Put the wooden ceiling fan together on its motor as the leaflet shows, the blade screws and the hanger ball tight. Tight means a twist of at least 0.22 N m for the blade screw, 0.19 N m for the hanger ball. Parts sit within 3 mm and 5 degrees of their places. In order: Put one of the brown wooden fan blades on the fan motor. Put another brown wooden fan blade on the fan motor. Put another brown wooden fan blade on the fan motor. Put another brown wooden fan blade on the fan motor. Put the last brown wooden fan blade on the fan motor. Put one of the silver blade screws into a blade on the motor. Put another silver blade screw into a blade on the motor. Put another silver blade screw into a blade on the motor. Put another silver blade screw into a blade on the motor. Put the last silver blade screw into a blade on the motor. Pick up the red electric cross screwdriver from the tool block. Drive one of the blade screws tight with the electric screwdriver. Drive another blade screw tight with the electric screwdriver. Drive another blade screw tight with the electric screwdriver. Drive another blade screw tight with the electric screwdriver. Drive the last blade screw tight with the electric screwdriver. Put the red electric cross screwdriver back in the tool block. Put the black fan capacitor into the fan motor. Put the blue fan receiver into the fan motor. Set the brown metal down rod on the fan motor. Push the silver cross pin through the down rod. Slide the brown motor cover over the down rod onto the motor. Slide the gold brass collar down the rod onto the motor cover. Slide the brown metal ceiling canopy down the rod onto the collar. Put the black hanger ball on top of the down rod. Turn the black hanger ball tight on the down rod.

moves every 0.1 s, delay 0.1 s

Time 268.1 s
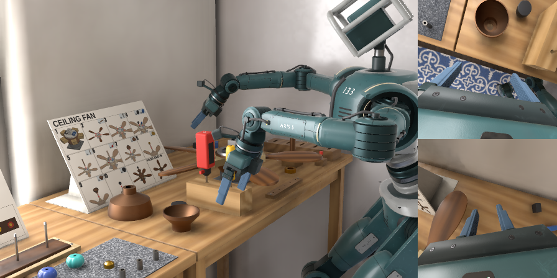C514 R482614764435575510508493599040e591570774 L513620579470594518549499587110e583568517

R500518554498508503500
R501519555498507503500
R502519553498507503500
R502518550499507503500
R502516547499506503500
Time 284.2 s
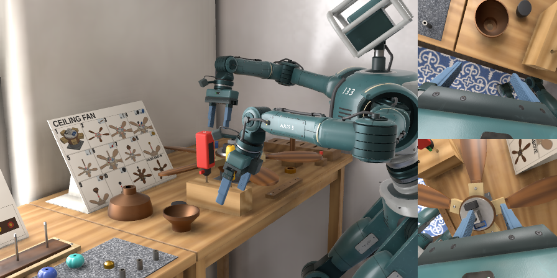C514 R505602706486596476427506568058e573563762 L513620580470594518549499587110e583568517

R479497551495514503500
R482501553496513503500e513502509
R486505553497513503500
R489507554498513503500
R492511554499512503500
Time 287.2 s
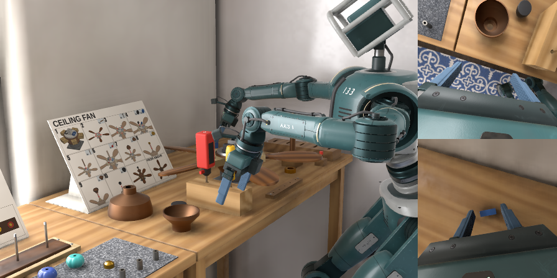C514 R504641814453588502505501600058e594580775 L513620579470594518549499587110e583568517

R500509500
hold
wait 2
R500500500500500500460
R500500500500500500460
R500500500500500500460
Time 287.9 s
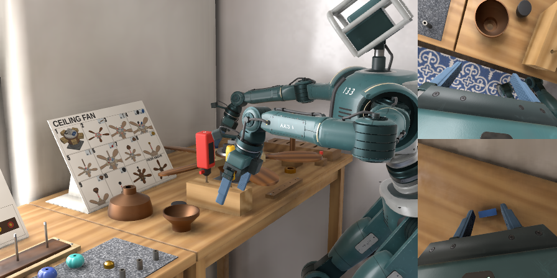C514 R504644814453588502505501600056e593582774 L513620579470594518549499587110e583568517

R500500500500500500460
R500500500500500500462
hold
R500491500
R500476500
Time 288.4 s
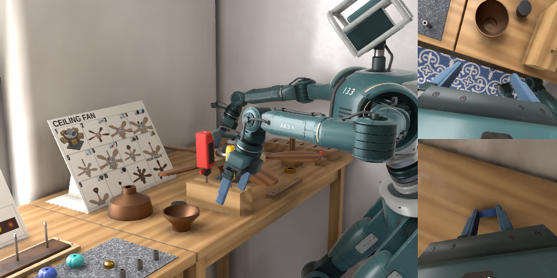C514 R504644814453588502505501600037e593582774 L513620579470594518549499587110e583568517

R500463495e508484505
R499458486e514482505
R498459476e515484506
R497462467
R497465463
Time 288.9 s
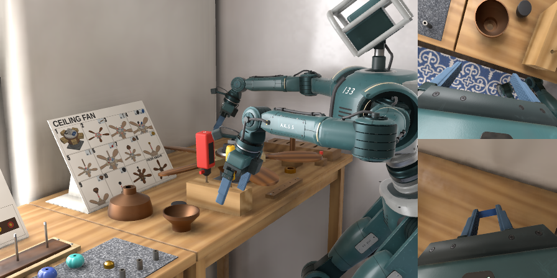C514 R504626809453588502505500600037e599575777 L513620579470594518549499587110e583568517

R497467462
R497466461
R496466461
R496468463
R496470465
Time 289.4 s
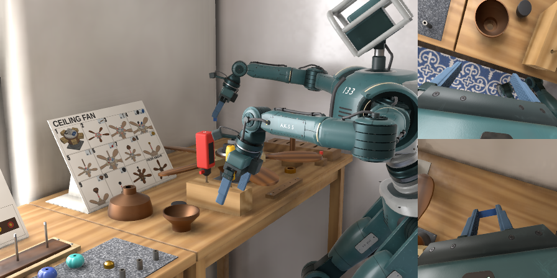C514 R503608788453588502505500600037e603570778 L513620579470594518549499587110e583568517

R498476472
R498481479
R499489486
R499495493
hold
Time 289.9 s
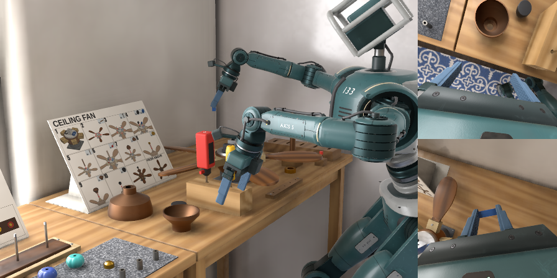C514 R502596775453588502505500600037e600568777 L513620579470594518549499587110e583568517

hold
hold
R500499501e502497500 L500499500
R500495501e501492500 L500495500e500495500
R500489500e500487500 L500489500e500490500
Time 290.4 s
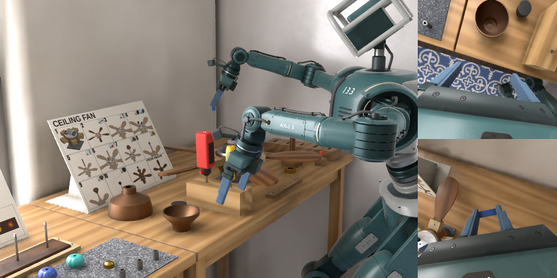C514 R502595774453588502505500600037e600567777 L513620580470594518549499587110e583568517

R500484500e500483500 L500484500e500484500
R500479500e500480500 L500479500e500480500
R500475500e499478500 L500475500e500478500
R500472500e499476500 L500472500e500476500
R500475500e499476500 L500476500e500476500
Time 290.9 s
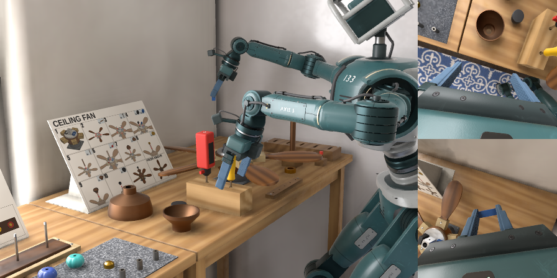C514 R502584774453588502505500600037e600558777 L513609580470594518549499587110e583559517

R500478500e500477500 L500477500e500477500
R500478500e500478500 L500478500e500477500
R500478500e500478500 L500478500e500478500
R500478500e500478500 L500478500e500478500
R500478500e500478500 L500479500e500478500
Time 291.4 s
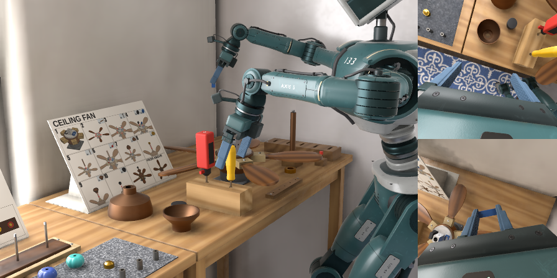C514 R502573774453588502505500600037e600546777 L513597580470594518549499587110e583547517

R500478500e500478500 L500479500e500478500
R500478500e500478500 L500477500e500478500
R500478500e500478500 L500477500e500478500
R500478500e500478500 L500478500e500478500
R500478500e500478500 L500479500e500478500
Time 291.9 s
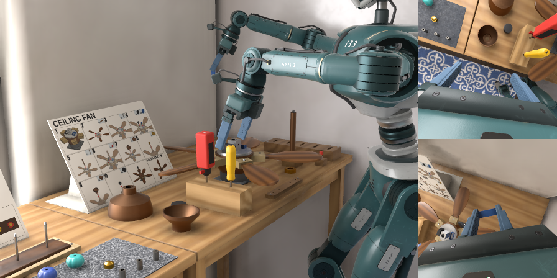C514 R502560774453588502505500600037e600534777 L513584580470594518549499587110e583535517

R500478500e500478500 L500479500e500478500
R500479500e501478500 L500479500e500479500
R500480500e501479500 L500480500e500479500
R501483500e501481500 L500483500e500481499
R501488500e502483501 L500487500e500483500
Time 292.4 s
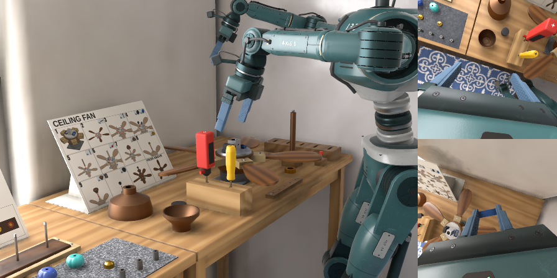C514 R502548774453588502505500600037e600522777 L513573579470594518549499587110e583523517

R500494500 L500494500e500490500
hold
hold
hold
hold
hold
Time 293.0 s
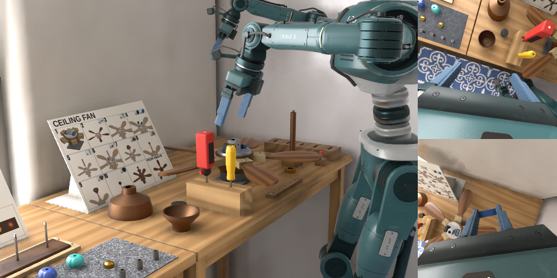C514 R502546774453588502505500600037e600518777 L513571580470594518549499587110e583519517

B501502496
B503507487
B505513475
B508519464
B510525453
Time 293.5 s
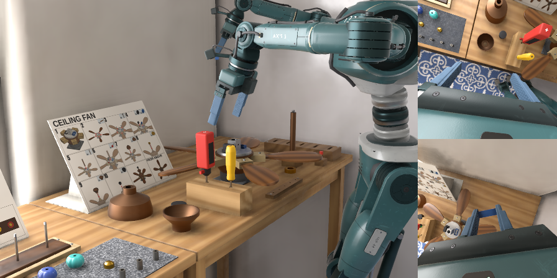C514 R507546777453588504510500600037e604518775 L508571582471594519553499585110e577519516

B512529444
B514532438
B515533434
B515534433
B515534433
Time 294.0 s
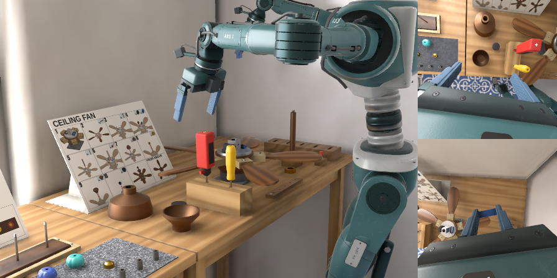C514 R530546786455588515531500595037e623518763 L488571595476594525571499571110e543519515

B515532437
B513528444
B511524452
B508519462
L501499500 B505514473
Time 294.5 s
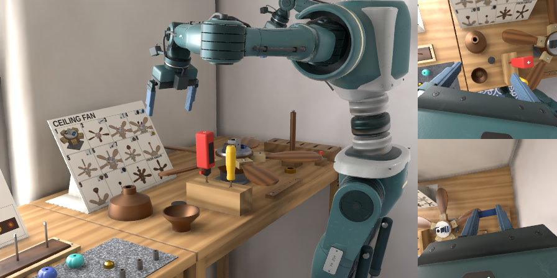C514 R553546789459588524551500586037e641518747 L472571612482594530584499554110e507519523

B503508486
hold
hold
hold
hold
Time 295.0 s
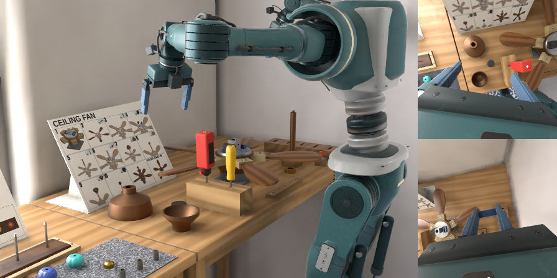C514 R557546789460588525554500584037e644518742 L470571615483594530586499551110e499519525

hold
hold
hold
R496506492500496500500
R492513482500491500500
R488521472500485500500
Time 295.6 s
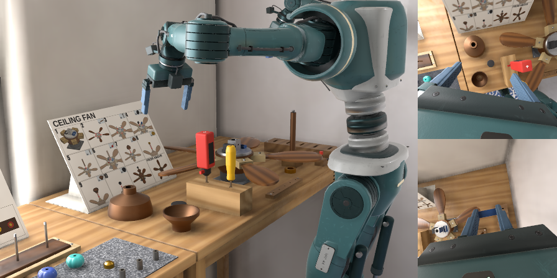C514 R556547788460588524552500586037e644518742 L470570615483594530586499551110e499519525

R484526465500481500500
R482530461500478500500
R481532458499477500500
R482531458499477500500
R482531457500477500500
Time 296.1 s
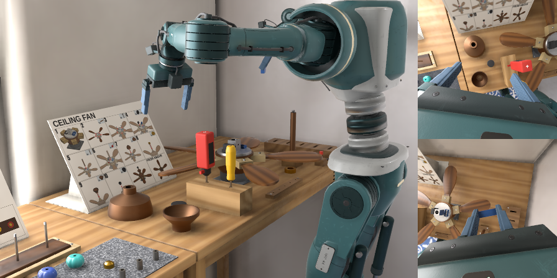C514 R548561769454588509519500598037e645522742 L470571615483594530586499551110e499519525

R482531457500477500500
R482531457500478500500e486504504
R482532457500477500500
R482531458500477500500
R483532458500477500500
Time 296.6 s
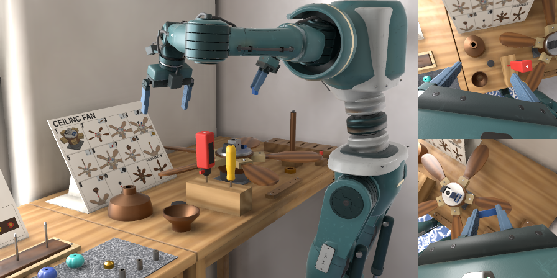C514 R539578746454588489477500597037e639525743 L470570615483594530586499551110e499519525

R483532458500478500500
R484531458500478500500
R484531458500477500500e468513500
R484529461500478500500e469511499
R486527465500481500500
